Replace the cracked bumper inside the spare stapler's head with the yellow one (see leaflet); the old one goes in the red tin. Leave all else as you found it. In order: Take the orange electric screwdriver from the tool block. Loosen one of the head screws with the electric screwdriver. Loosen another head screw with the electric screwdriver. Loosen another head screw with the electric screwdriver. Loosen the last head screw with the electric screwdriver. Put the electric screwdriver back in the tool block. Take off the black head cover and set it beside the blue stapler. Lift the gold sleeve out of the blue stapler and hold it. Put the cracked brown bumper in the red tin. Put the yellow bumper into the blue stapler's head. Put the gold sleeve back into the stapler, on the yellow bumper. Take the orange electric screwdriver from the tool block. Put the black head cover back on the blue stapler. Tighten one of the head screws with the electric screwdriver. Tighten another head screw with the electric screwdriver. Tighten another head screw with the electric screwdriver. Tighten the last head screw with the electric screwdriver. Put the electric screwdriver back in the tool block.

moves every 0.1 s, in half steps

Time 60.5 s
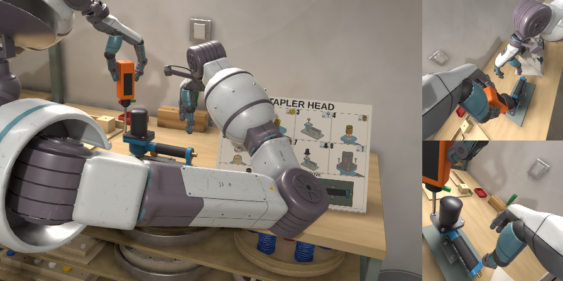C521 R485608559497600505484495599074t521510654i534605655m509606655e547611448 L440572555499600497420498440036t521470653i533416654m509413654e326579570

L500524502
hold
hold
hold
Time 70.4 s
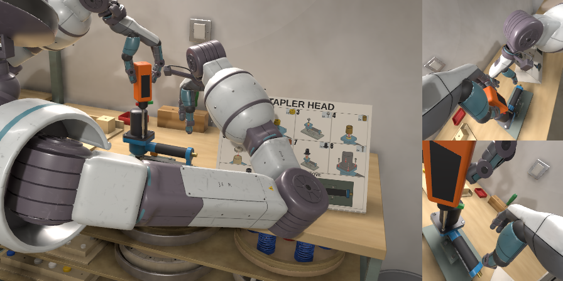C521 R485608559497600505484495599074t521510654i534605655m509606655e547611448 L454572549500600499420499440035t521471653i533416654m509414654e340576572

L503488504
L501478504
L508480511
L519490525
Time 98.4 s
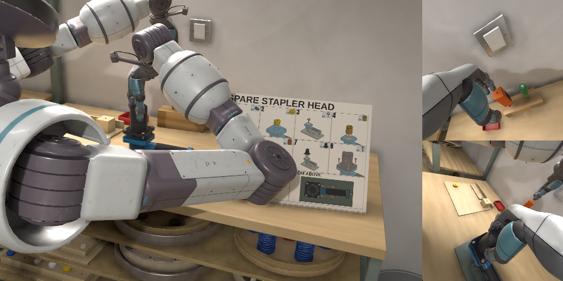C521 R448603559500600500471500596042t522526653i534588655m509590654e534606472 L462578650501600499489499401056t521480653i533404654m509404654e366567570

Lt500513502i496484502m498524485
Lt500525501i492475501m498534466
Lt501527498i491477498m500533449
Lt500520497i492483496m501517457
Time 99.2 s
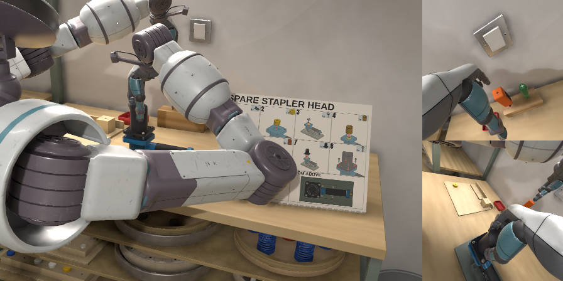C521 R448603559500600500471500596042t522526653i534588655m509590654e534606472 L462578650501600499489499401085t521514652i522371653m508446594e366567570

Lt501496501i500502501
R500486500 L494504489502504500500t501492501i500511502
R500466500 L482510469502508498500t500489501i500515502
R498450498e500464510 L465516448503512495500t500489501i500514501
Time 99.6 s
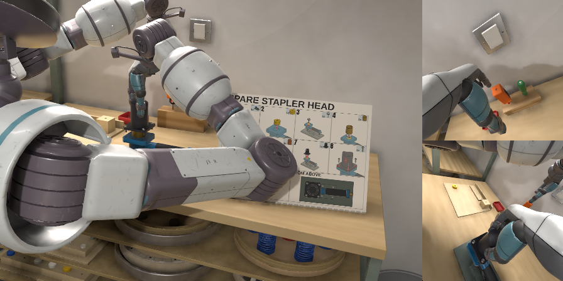C521 R448598559500600500471500596042t522526653i534588655m509590654e534604473 L460580646502600500485501401069t522504653i522384655m508445593e361570571

R498444498 L453522427505518493500t500489500i500511500
R507446517 L447526413504522491500t500489500i500511500
R519456547 L445530407504522491500t500489500i500511494e383552496
R533474575 L447530406504522491500t500491497i501511488e386542489
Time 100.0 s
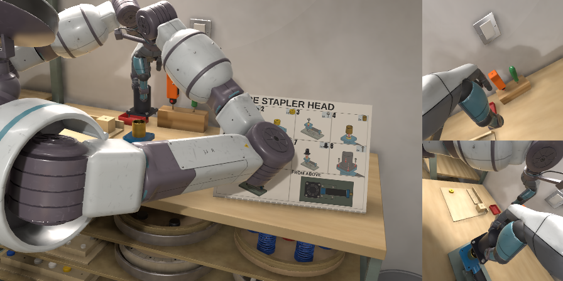C521 R451588565500600499471501596042t522526653i534588655m509589654e532596477 L449585628509599506471508405048t522491653i522399652m508445593e337580572

R540494592 L448532408502522491500t501490490i502510484e393542484
R537530585 L445530407502524491500t502490484i503508486e394538478
R527570564 L445530407502524491500t502491483i501503492e397532473
R518600543 L445530407504524491500t501495490i501502497e396528467
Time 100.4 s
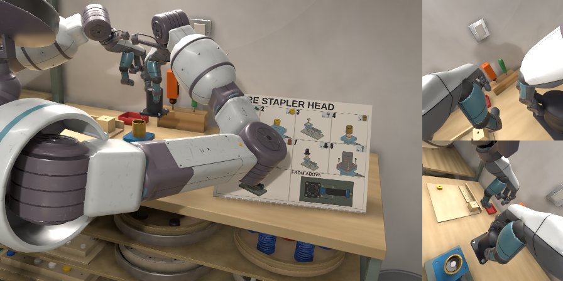C521 R457597581500600499471501596042t522526653i534588655m509590654e529598480 L438592608516598509456515412031t524478636i524408635m508445593e314588567

R516608530 L445534407504524491500i500500499e397526461
R513608526 L446540411502522491500t500496499i501504499m500501499e396524455
R511604524 L449550414502524491500t500500499i500501500m500501500e396522449
R505588517 L455562423504524491500t500500501i500501500e400520444
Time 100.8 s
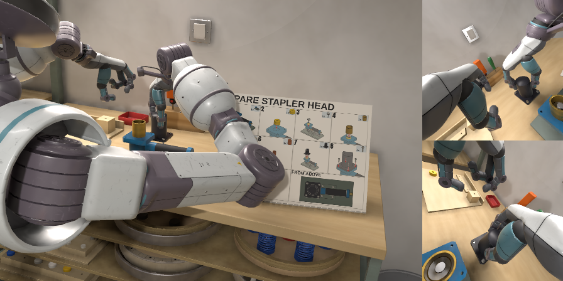C521 R460620587500600499471501596042t522526653i534588655m509589654e528610477 L427601590524597510442523421027t524475634i525410635m508446592e292594558

R504564509500500498500 L459570433504522491500t500495499i500505499m500500498
R501544504 L467564445502518491500t500499499i500499500m500499500
R500536500 L476548458501514494500
R498530498 L487530474499510496500m500500502
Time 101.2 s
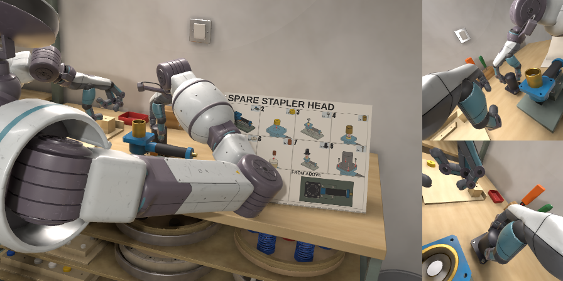C521 R460630588501600499471501596042t522526653i534588655m509589654e528616475 L421613579530595510435528430026t524474633i525410635m508445592e276596547

R495522497
R493518495
R493516497 L498500500
R496512499
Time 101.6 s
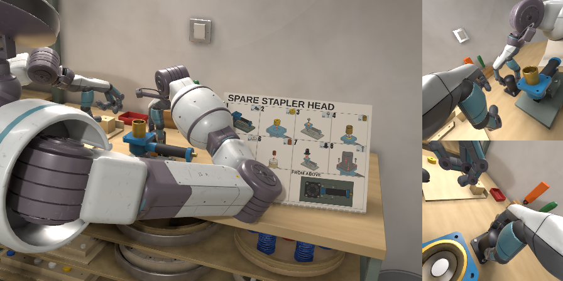C521 R459634587501600499471501596042t522526653i534588655m509589654e527619474 L421614579530595509434528430026t524474633i525410635m508446593e274596546

hold
hold
hold
hold
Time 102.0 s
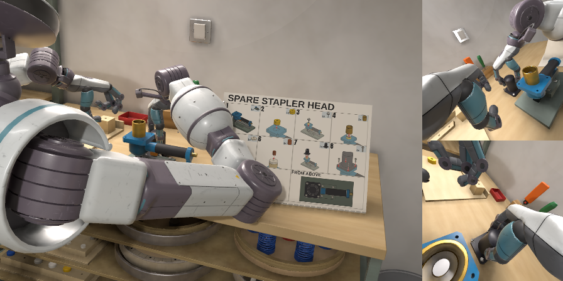C521 R459634587501600499471501596042t522526653i534588655m509589654e527619474 L421614578530595509434528430026t524474633i525410635m508446593e274596546

L500500502
L501502504
hold
hold
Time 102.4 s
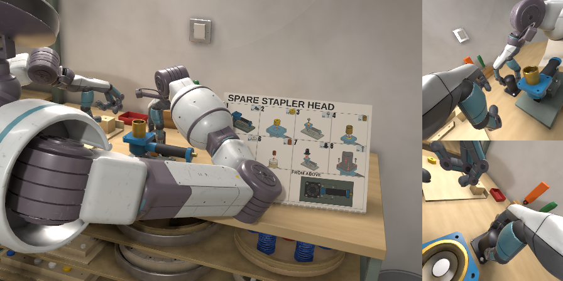C521 R459634587501600499471501596042t522526653i534588655m509589654e527619474 L421614579530595509434528430026t524474633i525410635m508446593e274596546

hold
hold
Rt502518497i498490498m500491498
Rt500503500i500498500m500498500
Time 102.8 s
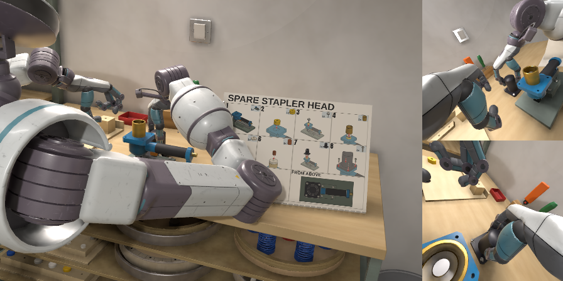C521 R459634587501600499471501596043t522526653i534588655m509589654e527619474 L421614579530595509434528430026t524474633i525410635m508446593e274596546

Rt500499500i500501500m500501500
hold
Rt500500499i500501500m500501500
Ri500501500m500501500
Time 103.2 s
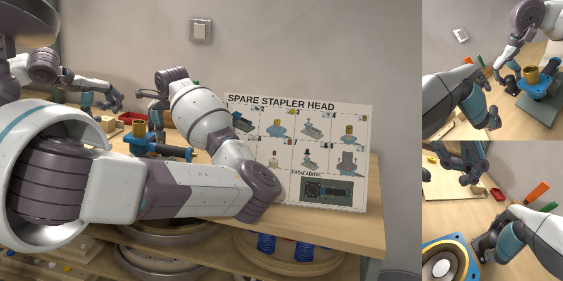C521 R459634587501600499471501596047t521523653i534590655m509591654e527619474 L421614579530595509434528430026t524474633i525410635m508446593e274596546

Rt500497500i500504500m500504500
Rt500493500i500509500m500509500
Rt500491500i500510500m500510500
Rt500494500i500506500m500506500
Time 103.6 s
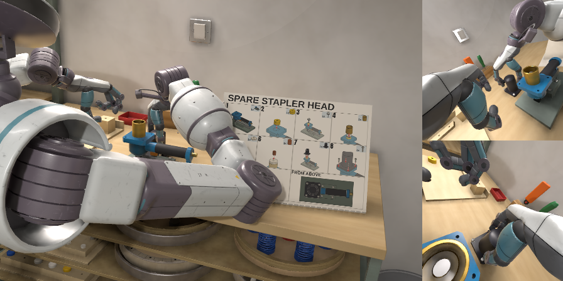C521 R459634587501600499471501596063t521516653i534599655m509601654e527619474 L421614579530595509434528430026t524474633i525410635m508446593e274596546

Rt500498500m500501500
hold
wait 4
R500494500
R500476500
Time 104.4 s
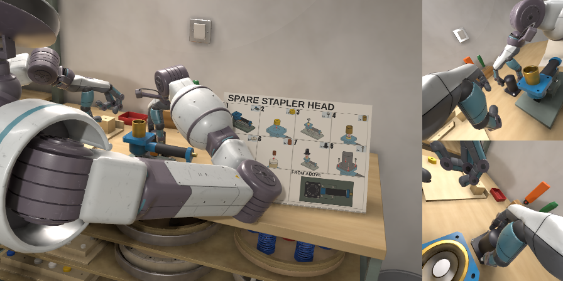C521 R459633587501600499471501596064t521515653i534600655m509600654e527619474 L421614579530595509434528430026t524474633i525410635m508446593e274596546

R500458498e503474507
R500446498e506466509
R499438494
R493424485
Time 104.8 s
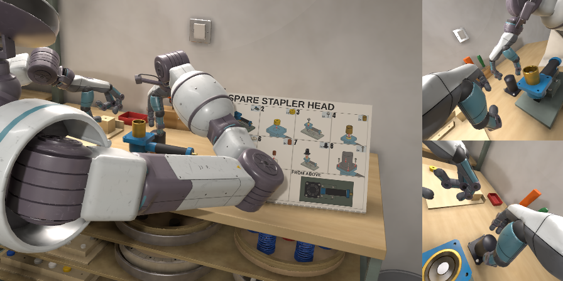C521 R459621586501600499471501596064t521515653i534600655m509600654e528613476 L421614579530595509434528430026t524474633i525410635m508446593e274596546

R489410476
R488402468
R483412456500500502500
R476434437e517468491
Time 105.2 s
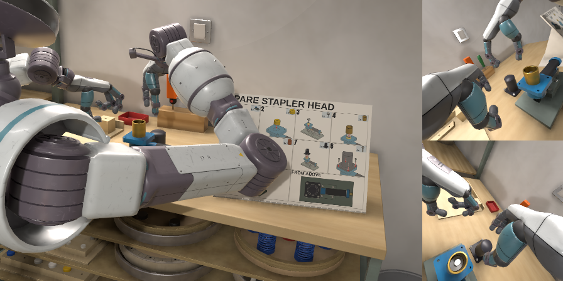C521 R455602578500600500471500596064t521515653i534600655m509600654e529604478 L421614579531595509434528430026t524474633i525410635m508446593e274596546

R470462420500500500500
R469486412
R473508422
R480522449
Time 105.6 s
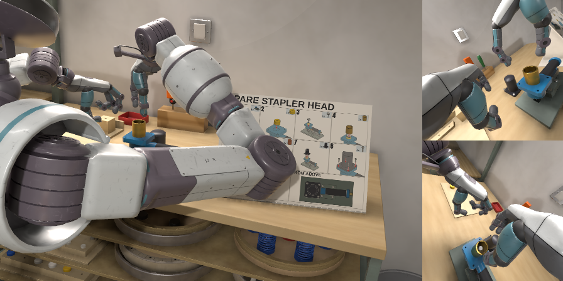C521 R449599561500600501471499596064t521515653i534600655m509600654e533603473 L421614579531595509434528430026t524474633i525410635m508446593e274596546

R491524473
R496516491
hold
hold
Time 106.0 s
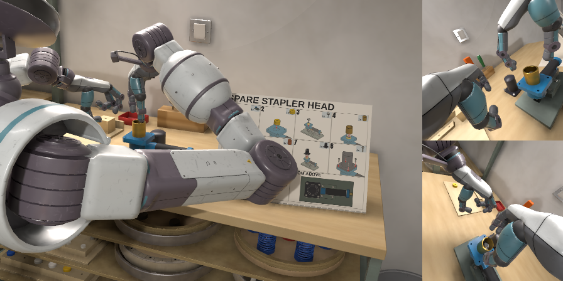C521 R448602558500600500471500596064t521515653i534600655m509600654e534605472 L421614579530595509434528430026t524474633i525410635m508446593e274596546

hold
hold
R498520500t500504500i500497500m500497500
R498538498t500505500i500495500m500495500
R500544498t500504500i499498500m500499500
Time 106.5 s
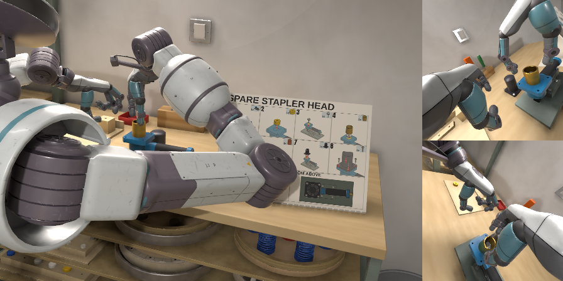C521 R448606558500600500471500596059t521518653i534598655m509598654e534608471 L421614579530595509434528430026t524474633i525410635m508446593e274596546

R500536500t501512499i499494499m500495499
R500522500t500501500i500499500m500498500
Rt500506499i500495499m500495499
Rt500496500i500501500m500501500
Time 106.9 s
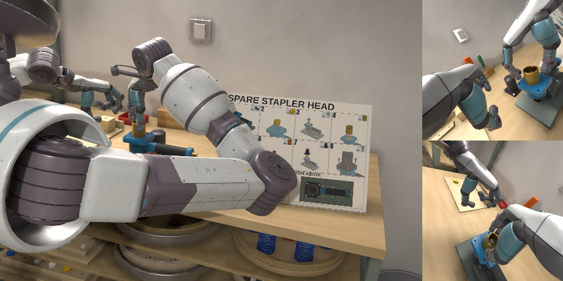C521 R448611558500600500471500596048t522525653i534593654m509594654e534611469 L421614579530595509434528430026t524474633i525410635m508446593e274596546

hold
Rt500499501i500499501m500499501
Rt500504501i500496501m500496501
Ri500495500
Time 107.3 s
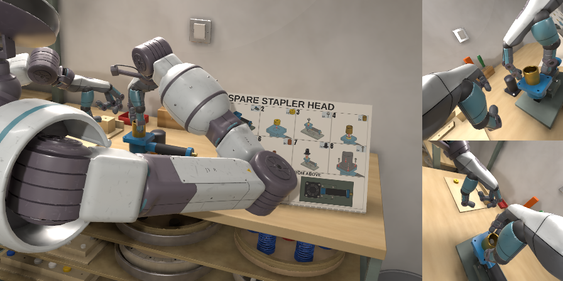C521 R448611558500600500471500596047t522525653i533591655m509592655e534611469 L421614579530595509434528430026t524474633i525410635m508446593e274596546

Rt500505500i500493500m500495500
Rt500505500i500493500m500494500
Ri500494500
Rt500504500i500493500m500495500
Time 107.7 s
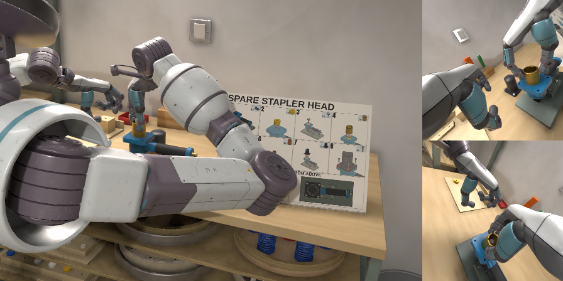C521 R448611558500600500471500596036t522529654i534585655m509586655e534611469 L421614579530595509434528430026t524474633i525410635m508446593e274596546

Rt499499500i500498500m500494500
hold
Rt500508499i500495499m500498499
Rt501516497i499492498m500496498
Ri499492498
R500498500t501515497i499491498m500494498
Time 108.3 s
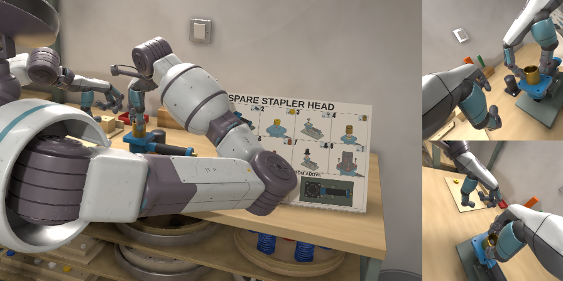C521 R448611558500600500471500596033t521530653i534582655m509584655e534611469 L421614579530595509434528430026t524474633i525410635m508446593e274596546

R500484500m500493498
R500466500
R500456500
R500452500t502516497
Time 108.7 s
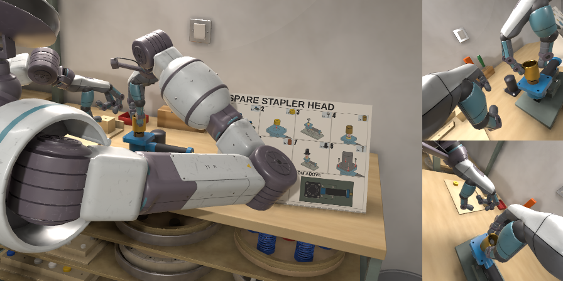C521 R448605558500600500471500596032t521530654i534581655m509584655e534607471 L421614579530595509434528430026t524474633i525410635m508446593e274596546

R502450500t502518496i498491497m499493497e500464512
R507448503t502519495i498490497m499492497 L502500498
R532452508500496500500t502520495m500491497 L514498489499502504500
R560458515502494502500 L531496480498504511500
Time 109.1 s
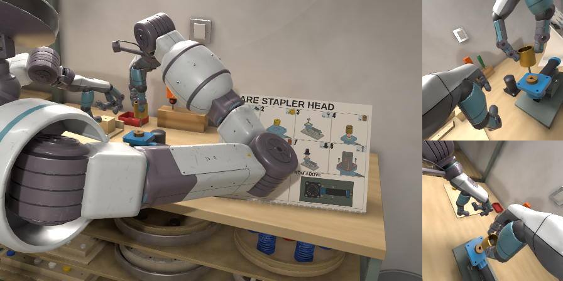C521 R450595559500600500470500595031t522530653i534581655m509583655e534601473 L422614578530595509433527430026t524474633i525410635m508446593e275597547

R586474522503494504500 L551494468497508517500
R597492526503494504500 L565492457496510521500e597502561
R595514527503492504500 L574490451494510523500e616494565
R586536522503492504500 L576488451495510525500e626490563
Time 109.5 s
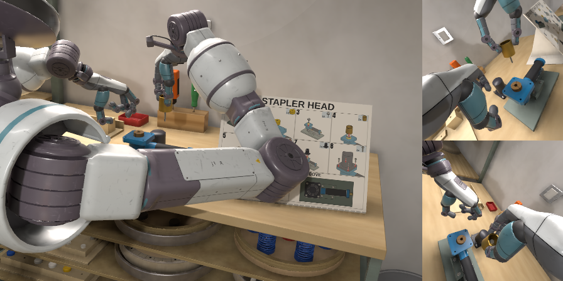C521 R470592565498600502465498594032t522530653i534581655m509583655e539602465 L434613569516599504426515434026t524474633i525409635m508446593e295598559

R569556519502492502500 L572490452494510523500e624486554
R554570514502492502500 L563492455496510521500
R537560511502494502500 L543502469497508515500
R526542507 L522512486500504508500
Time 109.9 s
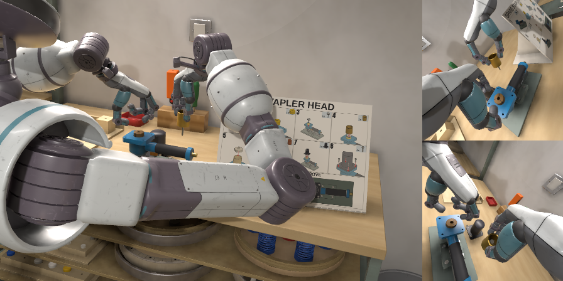C521 R482606568496600503460496591032t522530653i534581655m509583655e542610458 L447612560501600500421501439026t524474633i525409635m508446593e317595568

R511522504 L505510495
L500504498500500500500
hold
hold
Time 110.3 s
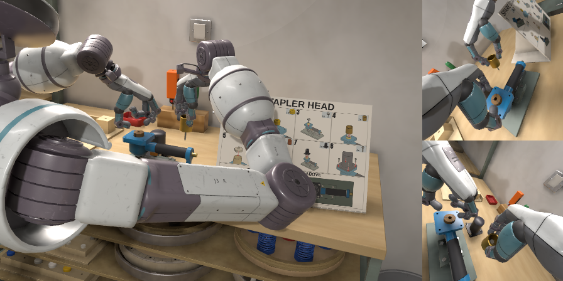C521 R483608568496600503459496591032t522530653i534581655m509583655e542612456 L447613559500600500420500440026t524474633i525409635m508446593e319596568

hold
L502516502
L505530503
L505536503
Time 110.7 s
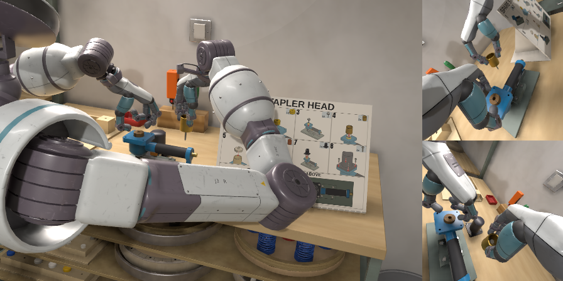C521 R483608568496600503460496591032t522530653i534581655m509583655e542612456 L448616560500600500420500440026t524474633i525409635m508446593e319597568

L502530502
L500516500
L500504500
Li500500501
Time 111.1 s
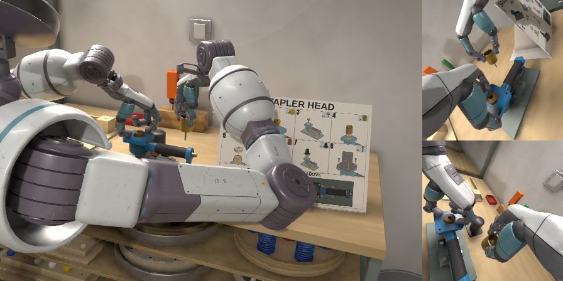C521 R483608568496600503460496591032t522530653i534581655m509583655e542612456 L449620560500600500420500440026t524474633i525410634m508446593e319600567

hold
Lt500498500i500501501
Lt500495500i500504501
hold
Lt500496500i500505500
Li501505500
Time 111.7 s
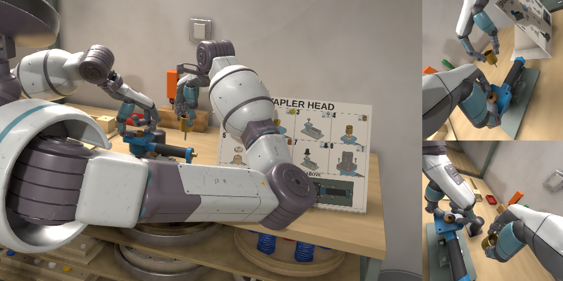C521 R483608568496600503460496591032t522530653i534581655m509583655e542612456 L449620560500600500420500440020t524470633i525414635m508446593e319600567

Lt500498500i501505500
Rt503520495i498489497 Lt500498500i501504500
Lt500497500i500504500
Lt500502500i500504501
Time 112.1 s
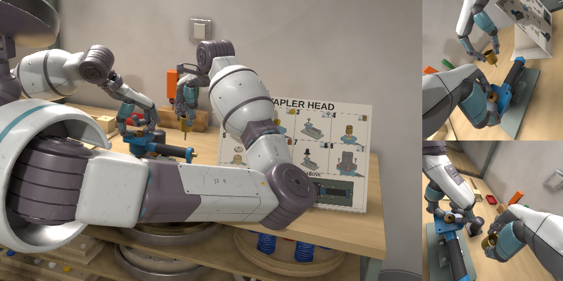C521 R483608568496600503460496591031t522530653i534581655m509583655e542612456 L449620560500600500420500439015t524467633i526418635m508446593e318600567

Lt500503500i500504501
Lt500497499i500502499m500500499
Lt501489497i502508496m500500496
Lt501483494i502513493
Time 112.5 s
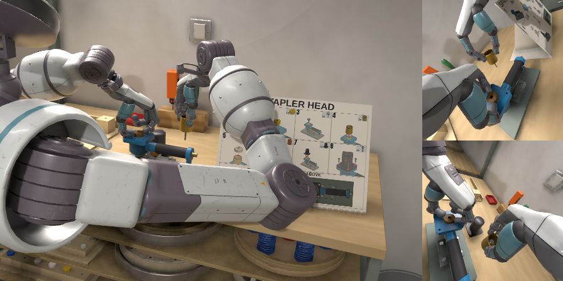C521 R483608569496600503460496591031t523530653i534581655m509583655e542612456 L448620560500600500420500439013t524466633i526420634m508446591e319600567

Lt502484494i503515493m500500496
Lt502484494m500500496
L500496498i503516494m500500496
L500494498m501500496
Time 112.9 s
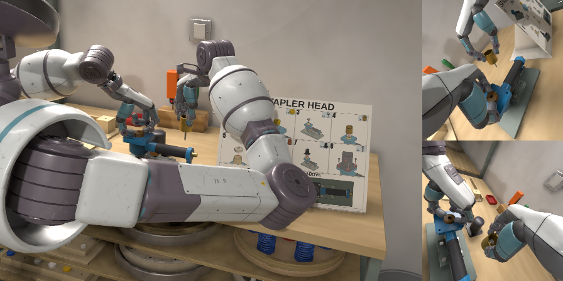C521 R483608569496600503460496591031t523530653i534581655m509583655e542612456 L448620560500600500420500439011t524464633i526420635m508446586e318600567

L502492500m501500496
L502490500
L502488500i503516492m500500496
L500484498
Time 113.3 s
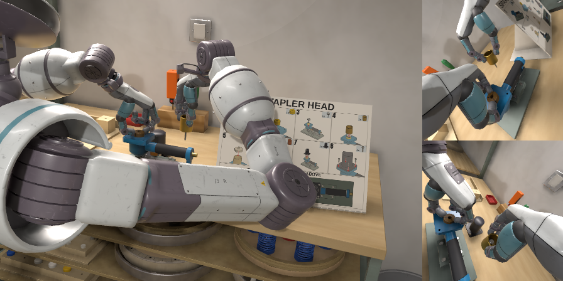C521 R484608569496600503460496591031t523530653i534581655m509583655e542612456 L449619560500600500420500440011t524464633i527420636m509446581e319599567

L500480498
L500476500m500499498
L499468506e503480504
L498468519500502498500t501489496i501513494m500499498e494478501
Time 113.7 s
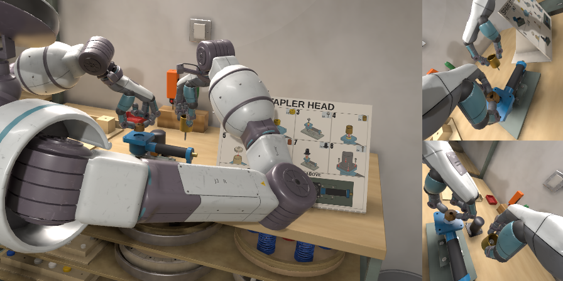C521 R483608568496600503460496591031t523530653i534581655m509583655e542612456 L449613561500600500420500440012t524465633i527420635m509445579e320597568

L492482552501506496500t501493498i501509496m500499498
L486500586503508493500t501495498i501507496m500499499
L482510605503510493500t501493497i501508496
L483510611503510493500t501491497i501510496m500500501
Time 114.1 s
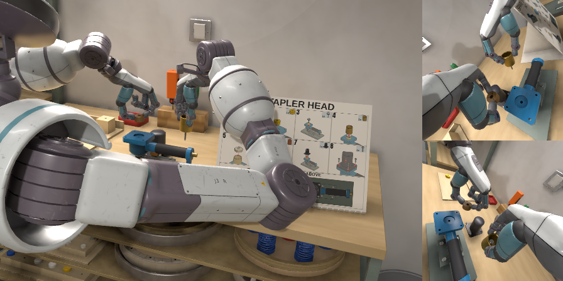C521 R483608569496600503460496591031t523530653i534581655m509583655e542612456 L446613579504600502416504445013t524465633i526420635m509444578e313597566

L484510609502510491500t501490496i502511495e467508488
L482510609504510491500t501488495i502513494e471506489
L483510611504510491500t502486495i503514494e480508492
L483510611504510491500t502485494i503516492
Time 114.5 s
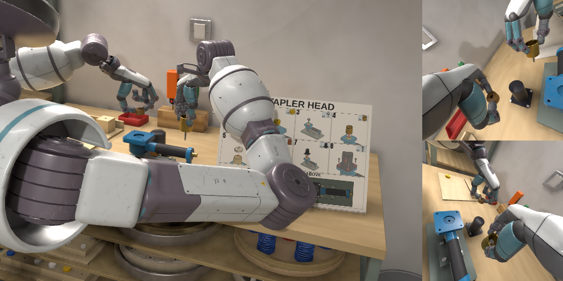C521 R483608568496600503460495591031t523530653i534581655m509583655e542612456 L442615603510599503413510452013t524465632i526420635m509444578e308598564

L483508611506510491500
L483510611506510491500
L483510611504510491500i503516493
L483510611505510493500e522506506
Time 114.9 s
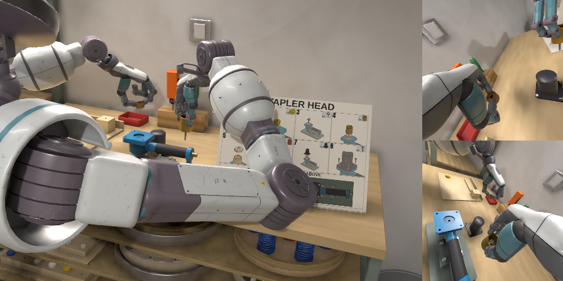C521 R483608568496600503460496591031t523530653i534581655m509583655e542612456 L439617628516599505410517460012t524465632i526420635m509444578e310601564

L484512609505510493500e530504508
L484516609507510493500e539506511
L484526607507510493500
L483538603505510493500
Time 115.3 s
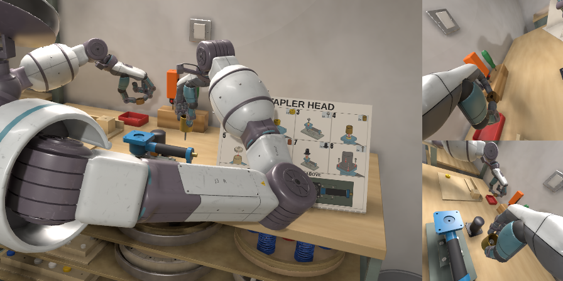C521 R483608568496600503460496591031t523530653i534581655m509583655e542612456 L435622651522597506408523468012t524465632i526420635m509444578e318603566

L486546598505510493500
L488548588505510493500
R502500500500498502500 L493546558505506495500
Rt501520495 L495540529
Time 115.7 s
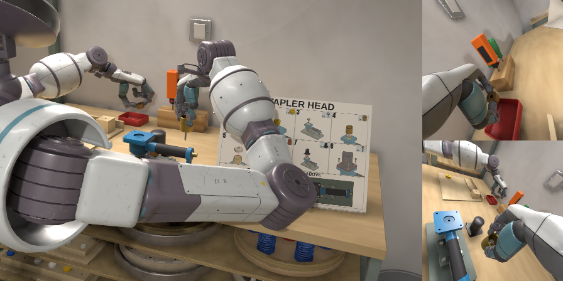C521 R484609569495600503459495591031t523530653i534581655m509583655e542612456 L433632667527596506407528475012t524465632i526420635m509444578e331606568

R500498498 L498524511
Lt502487495i502514493
Lt502491497i502510495m500500499
Lt501495498i501507497
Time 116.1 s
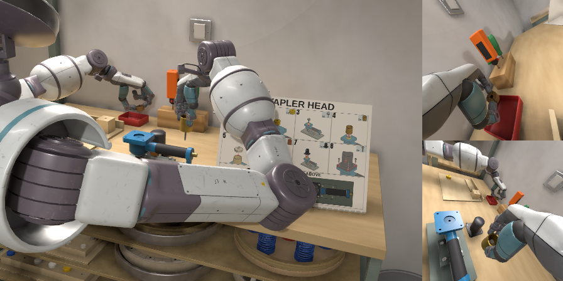C521 R484608568495600503459495591031t522530653i534581655m509583655e542612456 L433634668527596507407528474013t525465633i526420635m509444578e333607568

hold
hold
L495514497500494500500m500500501
L493530493500490500500e470514492
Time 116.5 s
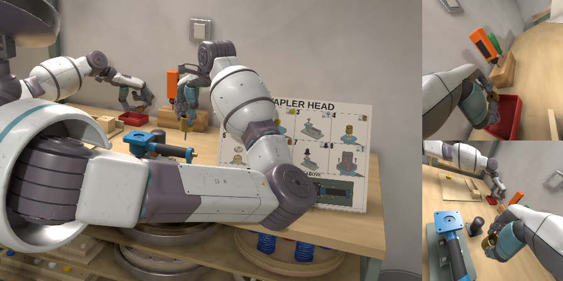C521 R484608568495600503459495591031t522530653i534581655m509583655e542612456 L432636667526596508408527472013t525465633i526420635m509444578e331608568

L493542495t501493498e476516490
L498542498t501494498
L500540500
L502526500
